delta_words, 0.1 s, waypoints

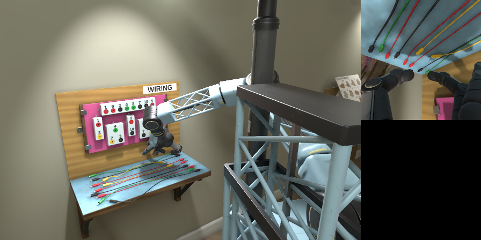R -69 522 1146, 20 83 53, -93 0 35, 29, tips 0 -27 158, 30 125 157, 0 25 160, -30 125 157. Base. Camera 1342, 0 29 96, 100 1 0

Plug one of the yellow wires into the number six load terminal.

R right 1 down 47 away 2 tipaway 2 tipleft 7 open 1t500500500i500500500m500500500r500500500 B500500500
